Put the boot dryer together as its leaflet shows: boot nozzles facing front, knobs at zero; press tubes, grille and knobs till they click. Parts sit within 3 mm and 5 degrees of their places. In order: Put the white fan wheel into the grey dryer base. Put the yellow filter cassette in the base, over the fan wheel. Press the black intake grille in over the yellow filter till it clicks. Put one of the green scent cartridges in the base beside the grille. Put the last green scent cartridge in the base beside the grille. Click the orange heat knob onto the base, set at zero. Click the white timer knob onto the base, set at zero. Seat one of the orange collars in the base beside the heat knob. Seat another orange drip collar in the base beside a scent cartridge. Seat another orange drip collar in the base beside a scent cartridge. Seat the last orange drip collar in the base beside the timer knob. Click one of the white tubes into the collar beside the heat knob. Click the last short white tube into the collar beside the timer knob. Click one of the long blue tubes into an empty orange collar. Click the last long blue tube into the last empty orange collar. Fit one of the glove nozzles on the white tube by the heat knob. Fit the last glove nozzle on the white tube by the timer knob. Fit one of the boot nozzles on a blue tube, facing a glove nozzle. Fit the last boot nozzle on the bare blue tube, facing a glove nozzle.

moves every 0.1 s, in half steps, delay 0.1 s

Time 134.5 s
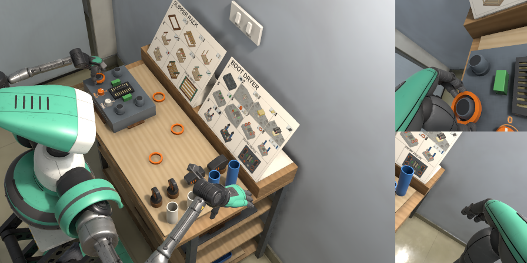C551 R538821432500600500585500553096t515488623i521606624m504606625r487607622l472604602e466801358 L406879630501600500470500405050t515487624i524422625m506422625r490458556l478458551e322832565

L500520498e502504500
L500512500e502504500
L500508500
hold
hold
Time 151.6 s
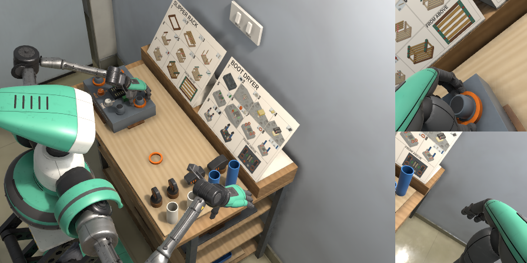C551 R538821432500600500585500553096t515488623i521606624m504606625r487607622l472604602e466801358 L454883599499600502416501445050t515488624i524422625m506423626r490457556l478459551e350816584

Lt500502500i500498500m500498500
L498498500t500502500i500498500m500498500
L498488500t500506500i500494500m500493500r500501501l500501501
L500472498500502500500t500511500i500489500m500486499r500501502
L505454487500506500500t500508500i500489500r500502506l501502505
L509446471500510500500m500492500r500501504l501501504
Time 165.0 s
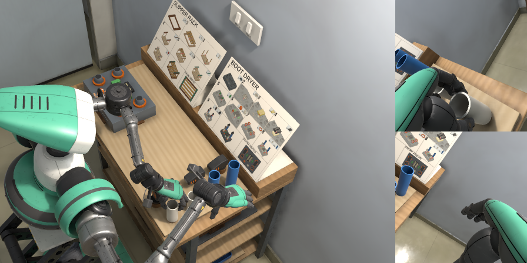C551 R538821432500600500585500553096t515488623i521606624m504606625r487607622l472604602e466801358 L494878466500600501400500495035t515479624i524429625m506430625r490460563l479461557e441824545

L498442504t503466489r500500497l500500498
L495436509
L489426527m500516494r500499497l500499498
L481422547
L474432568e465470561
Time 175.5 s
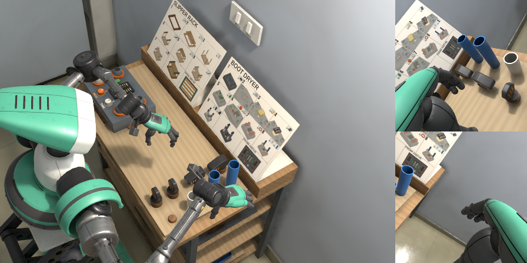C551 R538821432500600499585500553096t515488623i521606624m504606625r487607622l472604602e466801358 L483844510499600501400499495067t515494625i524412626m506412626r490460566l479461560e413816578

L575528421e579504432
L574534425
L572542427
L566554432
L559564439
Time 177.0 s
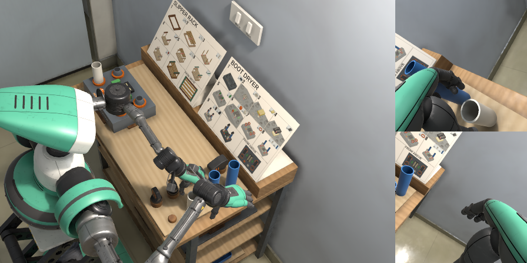C551 R538821432500600500585500553096t515488623i521606624m504606625r487607622l472604602e466801358 L513873477501600501400501495067t515494625i524412626m506412626r490460566l479461560e440825547

L498528504t500496500i500504500m500505500
L498526500t500496500i500504500m500505500
L498524500t500496500i500504500m500505500
L500522502t500496500i500505500m500505500
L500518502t500496500i500505500m500506500
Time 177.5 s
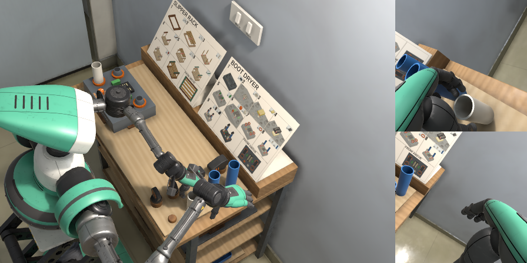C551 R538821432500600500585500553096t515488623i521606624m504606625r487607622l472604602e466801358 L513880478500600502400500495053t515488625i524419626m506420626r490460566l479461560e440828547

L500514500t500496500i500505500m500505500
L500508500t500496500i500505500m500506500
L500506500t500496500i500505500m500506500
Lt500496500i500506500m500506500
Lt500496500i500506500m500506500
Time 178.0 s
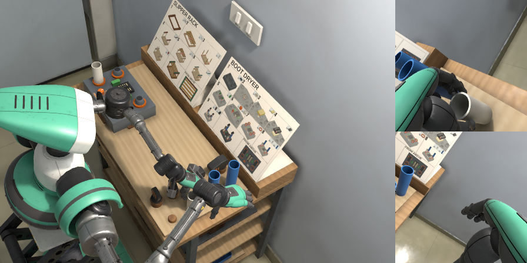C551 R538821432500600500585500553096t515488623i521606624m504606625r487607622l472604602e466801358 L513883478500600502400500494040t515483625i524427626m506429626r490460566l479461560e439830547

Lt499500500i500506500m500500499
L498498500t500492498i500503499m500504498l500500499
L498492500t501478495i499508497m500509496r500500497l500500498
L500486500t503466490i498514496m499515495l501500497
L500476500t503465489i498517495m499516494r500500497
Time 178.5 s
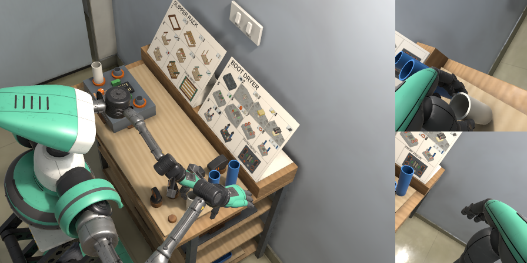C551 R538821432500600500585500553096t515488623i521606624m504606625r487607622l472604602e466801358 L513882478500600502400500494036t515481624i524429625m507431625r490460565l479461559e439830547

L500468498m499517494r500500497l501499497e502480502
L500458498i498518495r500500497e502474504
L500450500r500500497l500500498
L497442504r500500497l500500498
L493434509
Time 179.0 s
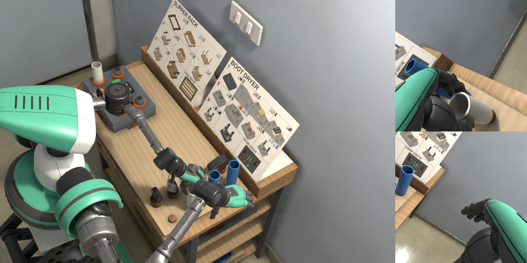C551 R538821432500600500585500553096t515488623i521606624m504606625r487607622l472604602e466801358 L513871478500600502400500494034t515480624i525430625m506431625r490460560l479461555e440825547

L481426526t504466489r500499497l500499498
L467424544e475466545
L453432564e459470565
L443446577r499499499l500499499e446480575
L436462584e435490578
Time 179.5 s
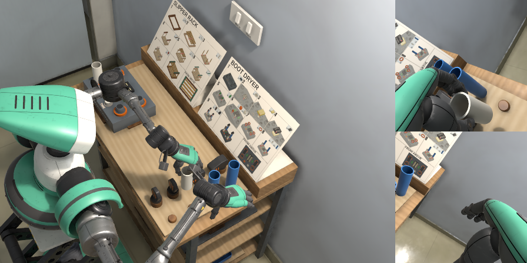C551 R539821432500600500585500553096t515488623i521606624m504606625r487607622l472604602e466801358 L505853489500600502400500494034t516480624i525430625m506431625r490459557l479460552e435818556

L434472588e427496577
L434482588r500499499l500499499e418502574
L434490590e412506569
L432494591e401506564
L432498591498500502500e394510557
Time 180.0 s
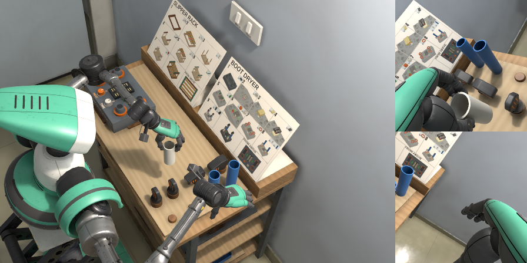C551 R539821432500600500585500553096t515488623i521606624m504606625r487607622l472604602e466801358 L488848512500600501400501494034t516480624i525430625m506431625r490458556l478458551e415817576

L432498591e387508548
L432500593e380508538
L432500593e376504527
L432502591e371502517
L432502591
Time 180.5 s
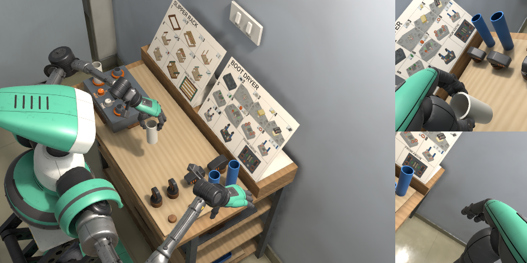C551 R538821432500600500585500553096t515488623i521606624m504606625r487607622l472604602e466801358 L470847536500600500400500494034t516480624i525430625m506431625r490458556l478458551e385819588

L432500591
L432500591
L434500590
L434500590
L434500590
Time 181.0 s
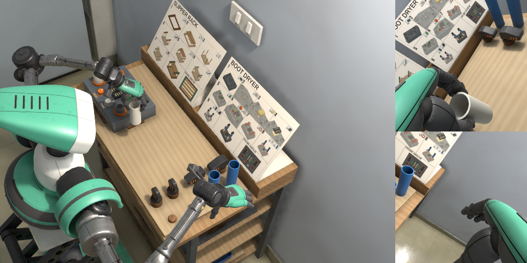C551 R538821432500600500585500553096t515488623i521606624m504606625r487607622l472604602e466801358 L452848560500600500400500495034t516480624i525430625m506431625r490458556l478458551e352818585

L434502590500502500500
L436504588
L443514575
L455524560e462498472
L474530535
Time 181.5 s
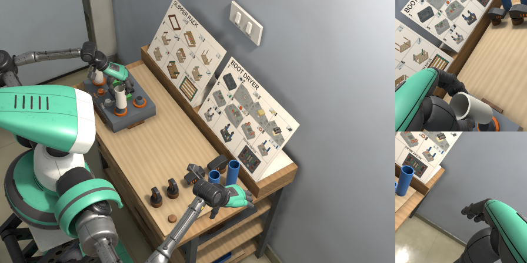C551 R538821432500600500585500553096t515488623i521606624m504606625r487607622l472604602e466801358 L436850582500600500400500496034t516480624i525430625m506431625r490458556l478458551e330813574

L490528515
L498520502
L500506500
hold
hold
L500500502504498502500
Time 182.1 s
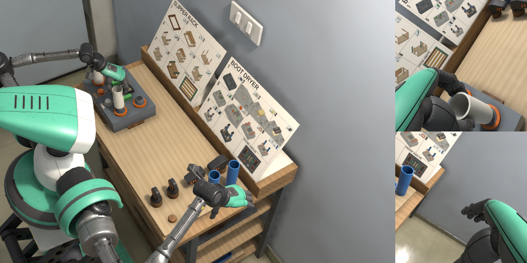C551 R538821432500600500585500553096t515488623i521606624m504606625r487607622l472604602e466801358 L434855585500600500400500496034t516480624i525430625m506431625r490458556l478458551e328814571

L502504504506498501500
L502508502
L500512500
L500516500
L498520500
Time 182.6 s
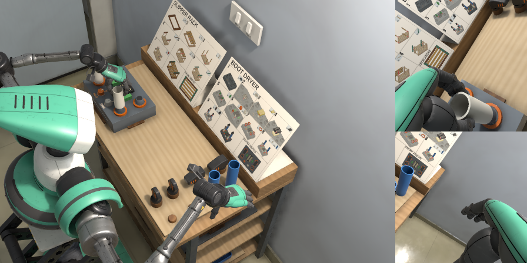C551 R538821432500600500585500553096t515488623i521606624m504606625r487607622l472604602e466801358 L434856586499600503400499495034t516480624i525430625m506431625r490458556l478458551e328814572

L500524500
L500526500
L500522498
L498518500
L500516500
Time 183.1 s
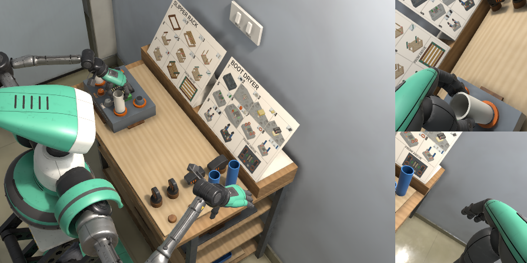C551 R538821432500600500585500553096t515488623i521606624m504606625r487607622l472604602e466801358 L434863586499600502400499495034t516480624i525430625m506431625r490458556l478458551e328813571

L500516500
L500520500
L498526500
hold
L498522500
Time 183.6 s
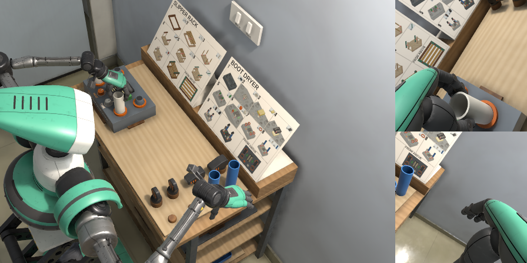C551 R538821431500600500585500553096t515488623i521606624m504606625r487607622l472604602e466801358 L434864586500600503400500495034t516480624i525430625m506432625r490458556l478458551e328813571

L498512500
L498500500
L500496500
L500492500
hold
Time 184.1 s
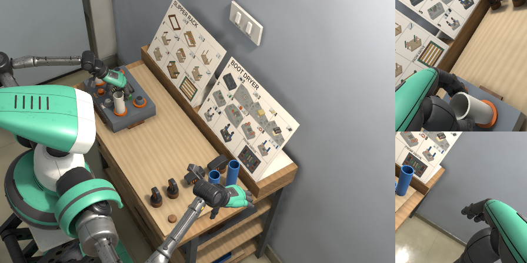C551 R539821432500600499585500553096t515488623i521606624m504606625r487607622l472604602e466801358 L434864586499600503400499495034t516480624i525430625m506432625r490458556l478458551e328813571

L500492500
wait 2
L500496500t501474493i498513497m500513495r500499500
L500500500t500491498i499504499m500504498
Lt500501500i500499500m500499500r500501500
Lt500501500i500499500m500499500r500501500
Lt500501500i500498500m500498500
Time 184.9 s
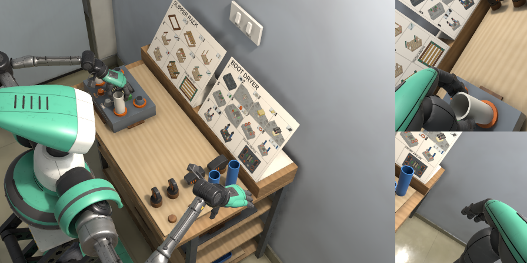C551 R538821432500600500585500553096t515488623i521606624m504606625r487607622l472604602e466801358 L434864586499600503400500495039t516483624i525428625m506430625r490458556l478458551e328813571

L498496500t500501500i500498500m500498500
L498484498t500504500i500495500m500493500r500500501l500501501
L500470498t499509500i500490500m500489500r500501504
L500452498t499512500i499486500m500485500l501502505
L502434496t499509500r500501507l501501503
L510420487t500504500l501501506
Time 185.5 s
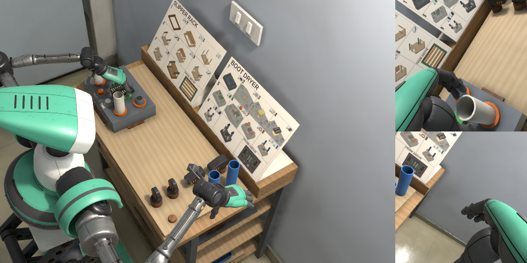C551 R538821432500600500585500553096t515488623i521606624m504606625r487607622l472604602e466801358 L434858586499600503400500495057t515491624i525418626m506419625r490459559l478459553e328813571

L523412471500498500500r500500504
L536422449r500500502l500501504
L550440430498496500500r500500502
L559464416498496500500
L562482412500496500500
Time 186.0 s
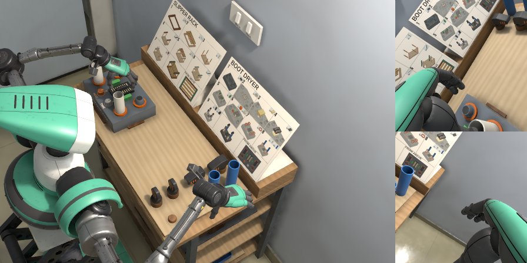C551 R538821432500600499585500553096t515488623i521606624m504606625r487607622l472604602e466801358 L441838576499600502400500493067t515495624i524412625m506412625r490460565l479461559e337814578

L564496410e595504539
L564504410498496500500
L566510412
L568514411500496498500
L570512413500496498500e618500508
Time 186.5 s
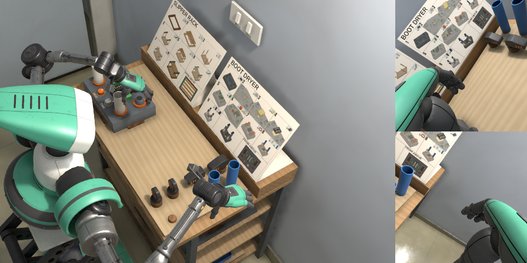C551 R538821432500600499585500553096t515488623i521606624m504606625r487607622l472604602e466801358 L458837552499600502401499489067t515495624i524412625m506412625r490460566l478461560e364816588

L571512417
L573512421500496500500
L577510420
L579512422500496498500
L582512426498496498500e602492458
